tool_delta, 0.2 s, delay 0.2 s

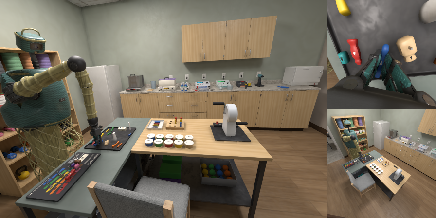R -657 686 1122, 1 100 0, 84 -1 -54, 13. Base. Camera 712, -2 33 94, 100 6 0

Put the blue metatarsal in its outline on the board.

R500500479500500500487 B500500500
